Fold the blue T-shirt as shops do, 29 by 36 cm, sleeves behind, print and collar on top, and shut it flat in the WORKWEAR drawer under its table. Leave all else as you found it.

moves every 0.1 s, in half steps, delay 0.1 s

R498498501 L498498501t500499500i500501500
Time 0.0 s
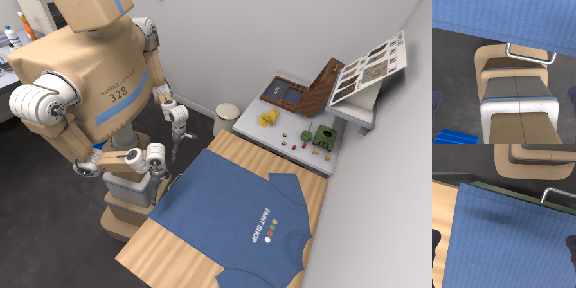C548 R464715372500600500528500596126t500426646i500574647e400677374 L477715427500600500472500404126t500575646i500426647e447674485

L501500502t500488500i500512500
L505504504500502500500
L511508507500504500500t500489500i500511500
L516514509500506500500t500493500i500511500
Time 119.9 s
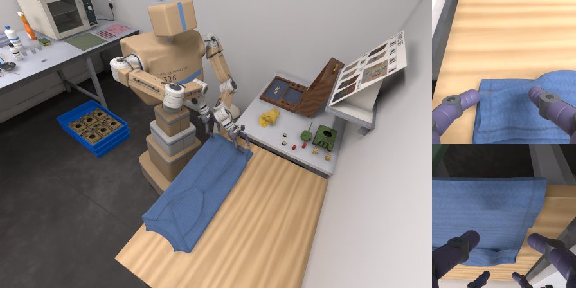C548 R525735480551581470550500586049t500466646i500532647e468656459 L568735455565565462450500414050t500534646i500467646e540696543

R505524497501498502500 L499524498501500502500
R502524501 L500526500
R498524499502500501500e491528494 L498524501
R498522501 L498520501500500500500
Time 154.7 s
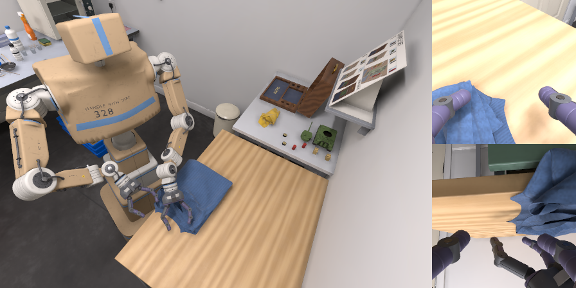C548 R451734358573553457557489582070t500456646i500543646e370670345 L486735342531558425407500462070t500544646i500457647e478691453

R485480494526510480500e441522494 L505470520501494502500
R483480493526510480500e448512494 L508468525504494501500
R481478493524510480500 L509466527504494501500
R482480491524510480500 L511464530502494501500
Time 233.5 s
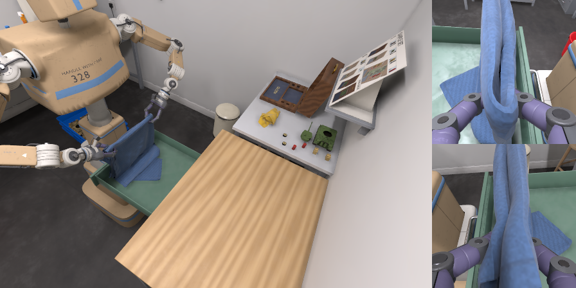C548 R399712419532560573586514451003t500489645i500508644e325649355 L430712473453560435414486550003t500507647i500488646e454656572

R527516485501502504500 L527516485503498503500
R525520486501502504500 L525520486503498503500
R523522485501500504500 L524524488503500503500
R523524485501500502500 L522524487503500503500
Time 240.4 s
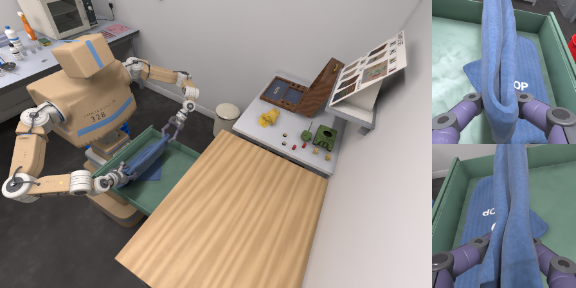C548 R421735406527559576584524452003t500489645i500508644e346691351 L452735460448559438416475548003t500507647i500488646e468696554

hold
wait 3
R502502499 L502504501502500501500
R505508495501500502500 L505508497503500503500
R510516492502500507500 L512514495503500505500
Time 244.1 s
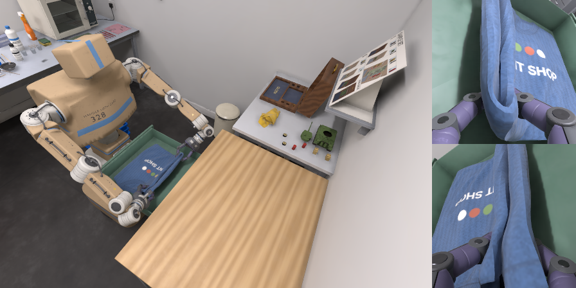C548 R441760394511552585573554458003t500489645i500508644e386700381 L472760449432551448427446542003t500507647i500488646e459699508

hold
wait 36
Rt500526484i500465476 L495494505t500469479i500543470
R495494505501500498500t500509494i500485491e496498493 L495494505499500498500t500489491i500522487
Rt500486500i500514501 L495494503t500516499i500491499
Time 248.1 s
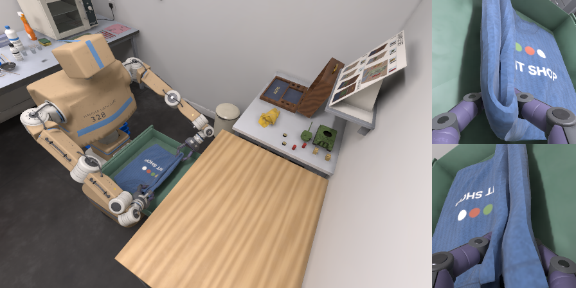C548 R441760394511552585573554458003t500488645i500508644e386700381 L472760449432551448427446542003t500508647i500488646e459699508

R495494503499500498500t500476502i500528503 L497494503499500498500t500527499i500476500
Rt500475502i500531503 Lt500528500i500472501
R497494503499500498500t500485501i500521502 L495494503499500498500t500517500i500479501
R497494503499500498500t500496500i500507500 L495494503t500505500i500492500
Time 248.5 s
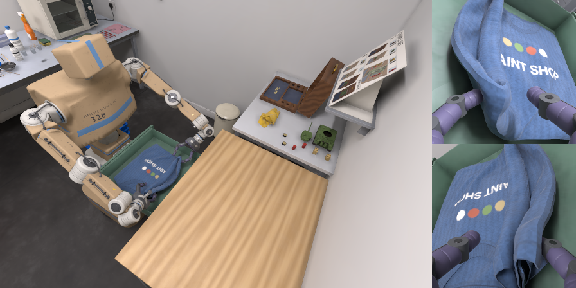C548 R441760394511552585574553458053t500464646i500533647e385699380 L472760449433552448426447542051t500535646i500467646e459699508

R495496503499500498500t500501500 L495494503499500498500t500499500i500499500
R495496503i500498500 L495496503i500502500
R495494505499502498500 L495496503499500498500
R496494505 L495496503499500498500
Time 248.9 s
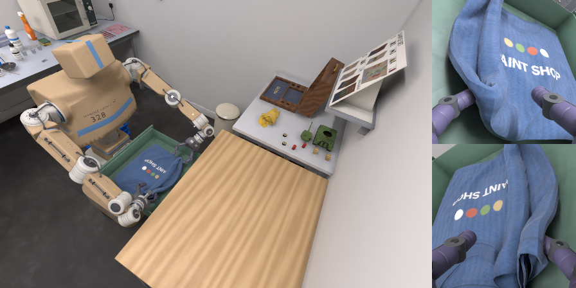C548 R441760394512552584574552458057t500463646i500537647e385699380 L473760448433553447426449543056t500537646i500464646e459698508

R496494501497500497500 L497494503
R495490495497498495500 L504490507497500495500
R496484484496500493500 L511484511494500492500
R494476476494500490500 L520476518492500490500
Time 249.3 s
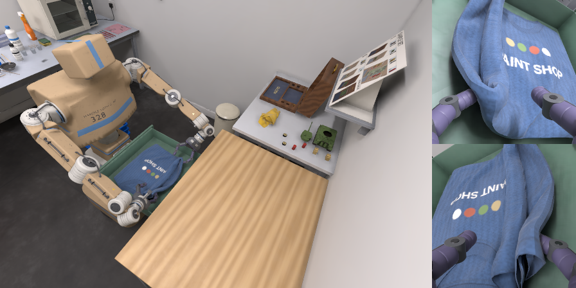C548 R442759392514553584576549457056t500463646i500536647e385698379 L474759449435554446424452544055t500536646i500464646e460698508

R493470471493500488500 L523470521493500488500e510482509
R491464466491500487500 L529464524493500488500
R491458464491500487500e484462469 L528458526493500488500
R489452464492500485500e478458465 L528452528492500485500
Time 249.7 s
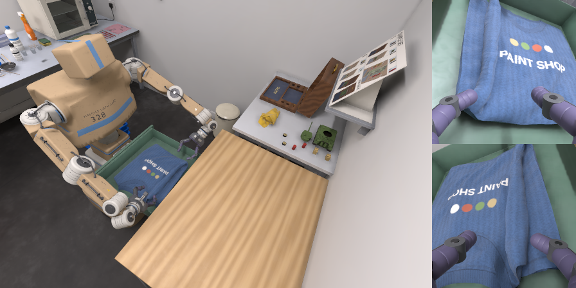C548 R442754385518556581580540454056t500463646i500536647e383693375 L481754452439556444421460546055t500536646i500464646e462693510

R489448466490500483500 L524448527490500483500
R487448472488500482500 L518448524488500482500
R486450482488500482500 L509450519488500482500
R488452492488500482500 L502454515489500480500
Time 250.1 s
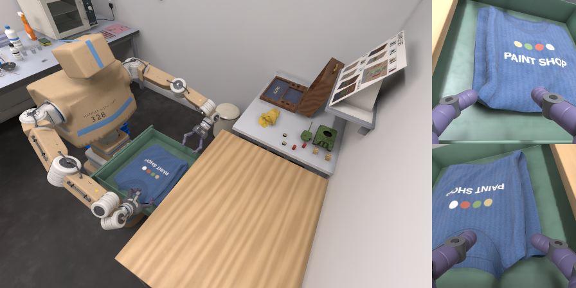C548 R441744378525559577584526452056t500463646i500536647e378682367 L487744457447559439416474548055t500536646i500464646e466685516

R488460499490500483500 L494460513492500483500
R491476502494500490500 L489476509496502491500
L490488506
hold
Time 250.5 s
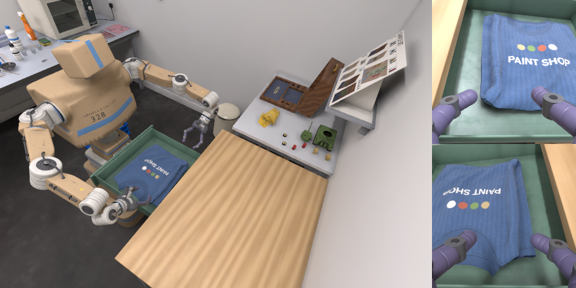C548 R439738376531560573586515451056t500463646i500536647e368675359 L487738459452561436414484549055t500536646i500464646e468680519

hold
hold
hold
L491498502
L489496503
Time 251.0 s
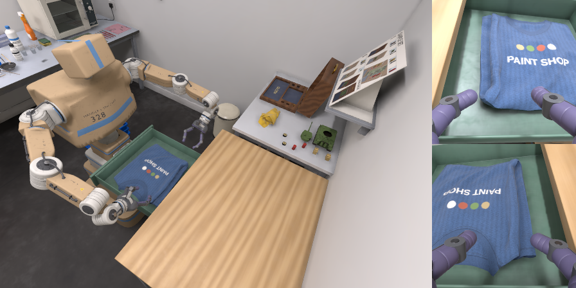C548 R439738376531560573586516451056t500463646i500536647e368675359 L487738459452561437415484549055t500536646i500464646e468680519

hold
hold
R492498506498500493500t500503500i500497500 L493496504t500503500i500497500
R487496509495498486500t500512500i500488500 L490492506t500514500i500485500e504500509
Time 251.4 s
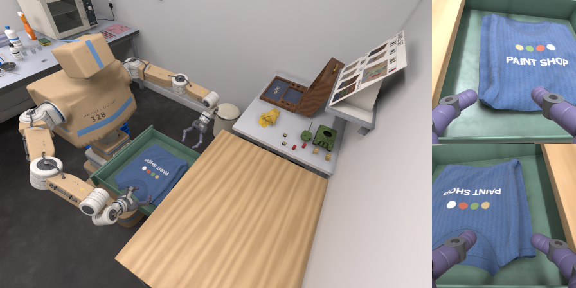C548 R440738377531560573586515451056t500463646i500536647e368675359 L486738459452561437415484549055t500537646i500464646e468680518

R476494512491496479500t500512500i500488500 L486490505t500522500i500478500e511502534
R471490515487496474500t500513500i500487500 L486486505499500498500e516506554
R467490516486496469500t500505499i500494499 L488482507e514506556
R465492515486496467500t500515495i500478492 L487480509499500498500i500496500
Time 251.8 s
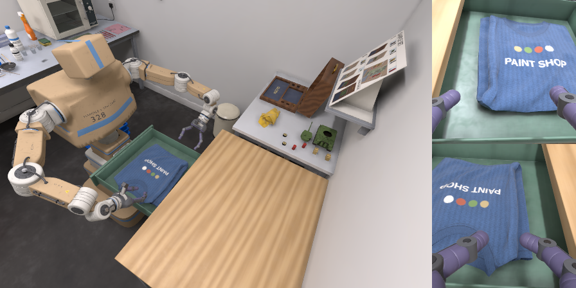C548 R435737379540560570588497452028t500478646i500523647e356677353 L485736459452561436414485549096t500557646i500444647e470680525

R460494516486496467500t500506499i500492498 L488482507499500498500
R458494516486494467500t500514495i500480492 L486484506499500498500
R456494517486494467500t500500501i500500502 L486484506499500498500
R456496517488496470500t500494503i500509504 L486484506
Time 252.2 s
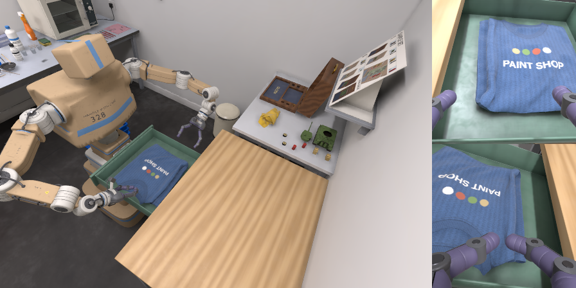C548 R427736381551556566586472457000t500490643i500506641e338680348 L484733460454561436414487550100t500559646i500442647e471682533

R454496518488496470500 L486484506499500498500e504502524
R452498518486494467500t500495502 L488484507e501498525
R450498517486494467500 L488484507e499496518
R446500514486494467500 L488484505499500498500e500500515
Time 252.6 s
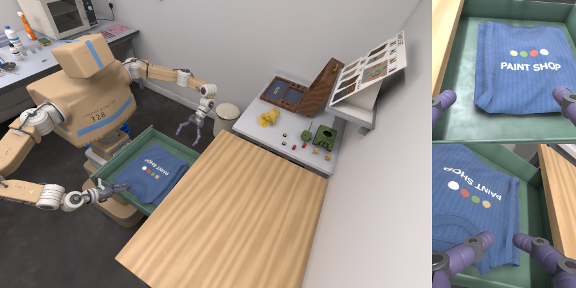C548 R418736384561549562578449464019t500482646i500517646e322682348 L482730461455562436414488550100t500559646i500442647e471683539

R441500513488496470500 L488484505e500498515
R436500514486496467500 L488486505e498496514
R432500513486494467500 L488486505e499492512
R432502513488494468500 L488486505499500498500
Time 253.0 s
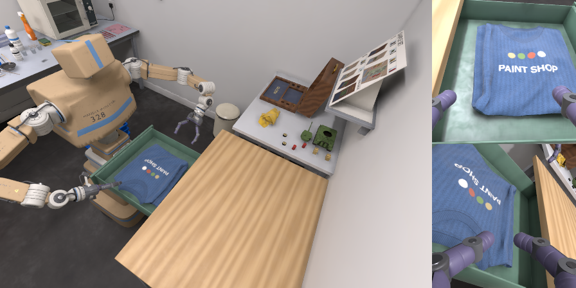C548 R406736387570540560564429472019t500482646i500518647e306682351 L480727461455562436414489550100t500559646i500442647e471683544

R430502512488494470500 L488486505
R430502514486496469500 L488486505
R431502516486496467500 L488486505e499490512
R435504518486494467500 L488486507499500498500
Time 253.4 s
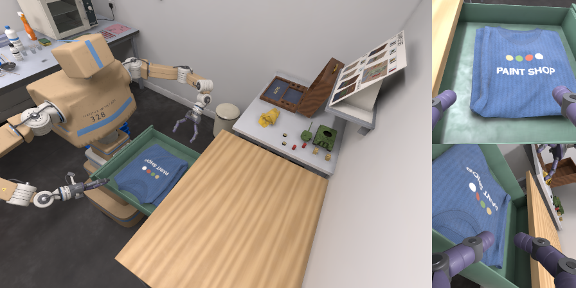C548 R392737388576529559548414481019t500482646i500518647e294679356 L478725462456562435414491550100t500559646i500442647e471682547

R441504519486494467500 L488486507
R444504522486494469500 L488486505
R441506534488496474500 L486482506499500498500e500490516
R434510546490496476500 L481478507e498486522
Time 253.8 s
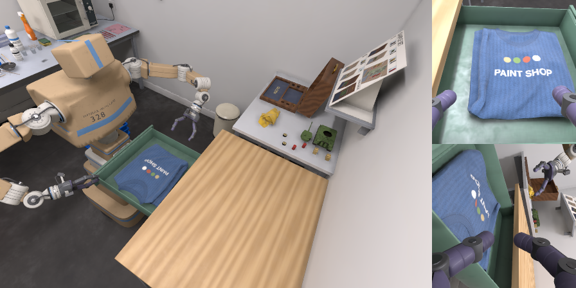C548 R379738392579517559527404492019t500482646i500518647e289677359 L475722462457563435413492549100t500559646i500442647e471681550

R429512555491496479500 L476476510499500498500e498486524
R432518560491496479500 L477474508499500498500
R443526563490496476500 L473472509499500498500
R453536564490496476500 L464468509497502495500
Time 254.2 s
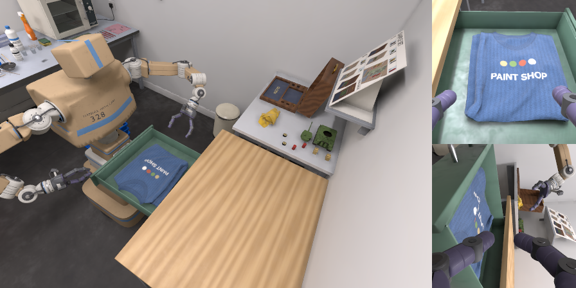C548 R365741403579508560512401498019t500482646i500518647e287677360 L471718464459563434413494549100t500559646i500442647e470679556

R475548562494496486500e544572483 L461468508497502495500
R493562562e539584492 L456466509497500495500
R510568563 L452464508499500496500
R521562562 L450466507499500496500
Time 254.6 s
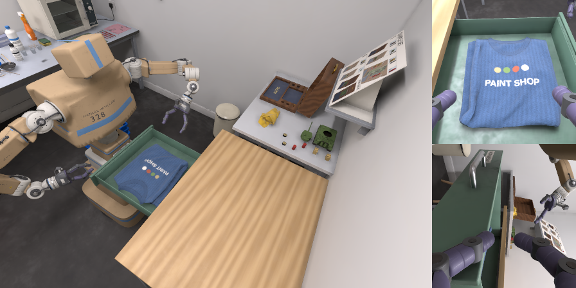C548 R361752416579503562502400502019t500482646i500518647e296691357 L463711465461564434413499549100t500559646i500442647e469679561

R532556565 L446464506497502495500
R538546564 L443464505
R538534558 L447468504499500498500
R533522544 L456476502499500498500
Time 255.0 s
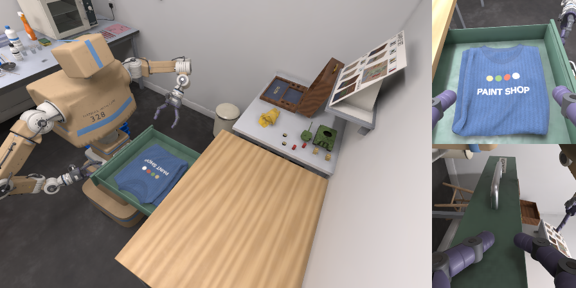C548 R367764429579503562502400502019t500482646i500518647e303708360 L451704466463564433413502550100t500559646i500442647e469677563

R525512532 L468482502499502498500e502502492
R517506521 L479486502e501516488
R509502511 L489492503
hold
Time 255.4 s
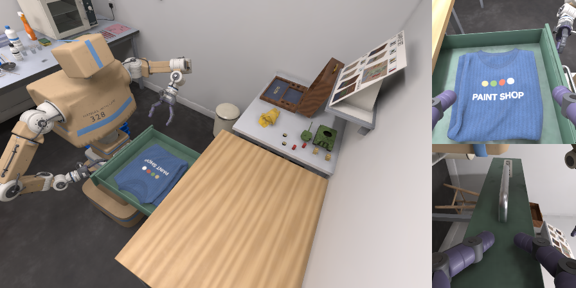C548 R372766435579503562503400502019t500482646i500518647e307715363 L446701466464565433413503550100t500559646i500442647e469678562

hold
hold
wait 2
R500498500 L502498501
L504498499
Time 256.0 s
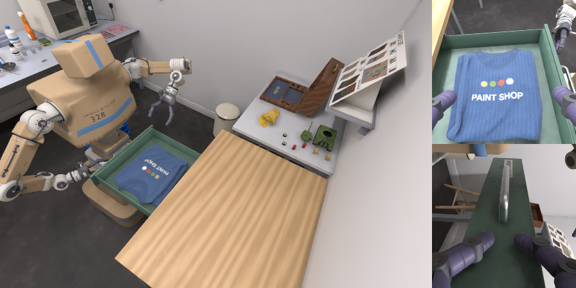C548 R373766435579504562503400502019t500482646i500518647e307716363 L446701466463565433414503550100t500559646i500442647e469678562

hold
hold
R500498500
R502498499
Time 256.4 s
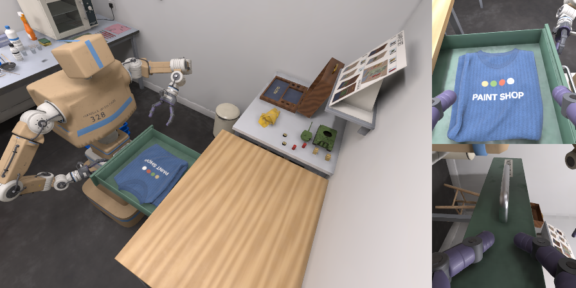C548 R373766435579504562503400502019t500482646i500518647e307716363 L446701465463565433414503550100t500559646i500442647e469678562

R507498496
R510498492
R515498492500502500500
R519498491500504500500
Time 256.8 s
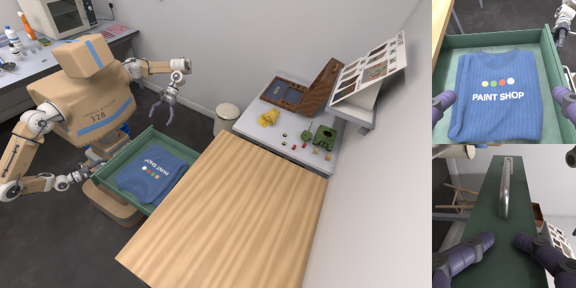C548 R375767434579504562503400502019t500482646i500518647e308715362 L446701465463565433414503550100t500559646i500442647e469678562

R525498486
R535498478499508498500
R542498476498510499500t500499500e517506498
R547498471500512500500
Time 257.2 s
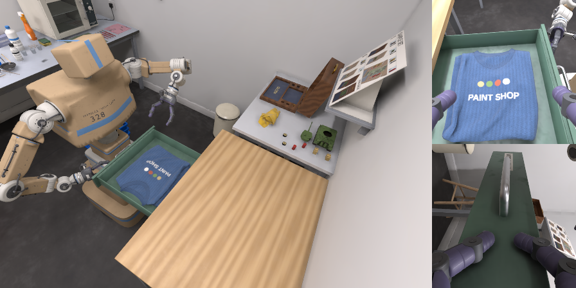C548 R379767432581503559503400502019t500482646i500518646e309716362 L446701466463565433414503550100t500559646i500442647e469678562

R552496469500512500500
R557496466500512500500
R559496464498514499500 L498498501
R562498463498514499500
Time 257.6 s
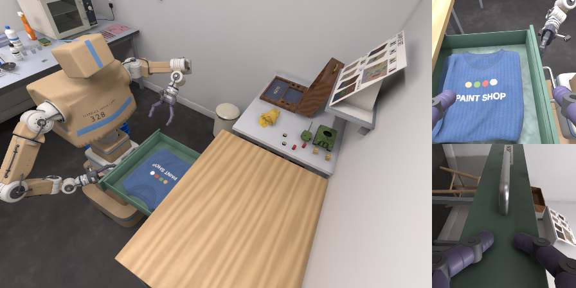C548 R389767426585503553503400501020t500481646i500518646e312717362 L446701466463565433414503550100t500559646i500442647e469678562

R562498461500514500500
R565496460500516500500i500500501
R562496461498516499500
R562496461498514499500e529508502
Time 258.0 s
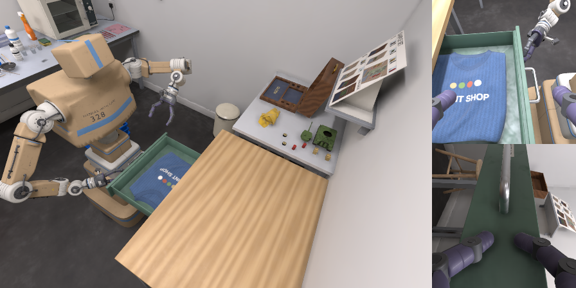C548 R401767419589503545503400501020t500481646i500518646e315719363 L446701466463565433414503550100t500559646i500442647e469678562

R562498461500514500500e531508500
R563498459500516500500e531510502
R561498461499516502500
R563496459499516502500
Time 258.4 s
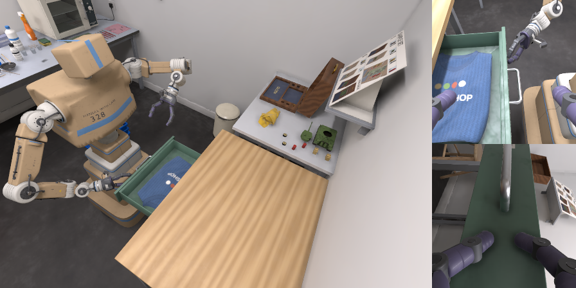C548 R413767413593503537503400501021t500481646i500518647e321721364 L446701466463565433414503550100t500559646i500442647e469678562

R561496459500514500500
R561496461500514500500
R563496459500516500500
R563496459500516500500
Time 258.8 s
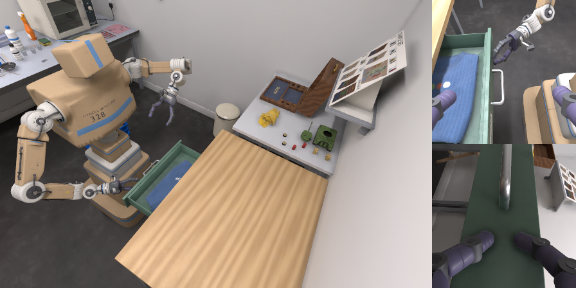C548 R425767406596503529503400501020t500481646i500518647e326724365 L446701466463565433414503550100t500559646i500442647e469678562

R561496461499516502500
R561496461499516502500
R561496459500516500500e541508511
R561496459500516500500i500502501e544506512
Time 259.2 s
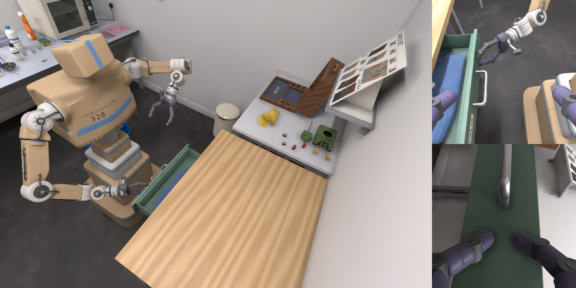C548 R438767399598503519503400500020t500481646i500517646e332726367 L446701466463565433414503550100t500559646i500442647e469678562

R561496461499516502500
R558496462499516502500
R551496464500514500500
R546496467500512500500
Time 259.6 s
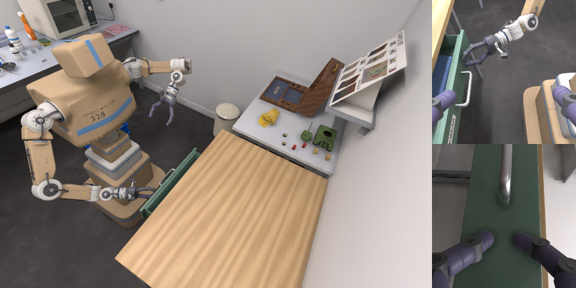C548 R449767392599503510503400500019t500481646i500517646e340728370 L446701466463565433414503550100t500559646i500442647e469678562

R541496470500510500500i500503501
R536496473
R529496477
R525496478499504502500
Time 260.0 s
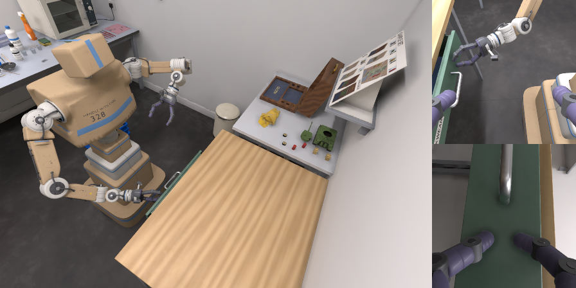C548 R457767388600503506503400500020t500481646i500517646e345729373 L446701466463565433414503550100t500559646i500442647e469678562

R520496481
R517496484i500503502
R514496485
R511496489
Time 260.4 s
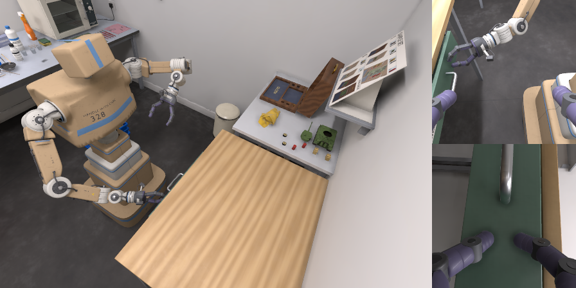C548 R460767386600503505503400501020t500481646i500518646e348729374 L446701466463565433414503550100t500559646i500442647e469678562

R511494489i500503502
R509494490
R511496489i500504502
hold
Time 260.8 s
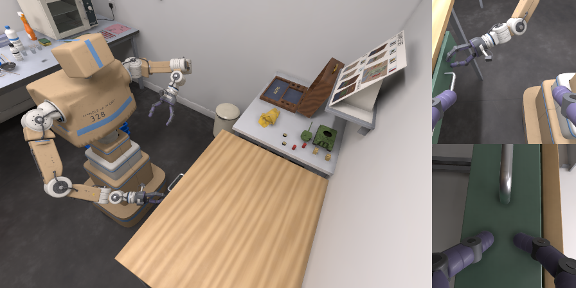C548 R461767386600503505503400501020t500481646i500517646e349729375 L446701466463565433414503550100t500559646i500442647e469678562

hold
R498494491t500493500i500511502
R481492495t500479500i500526502
R458492501t500469499i500542499
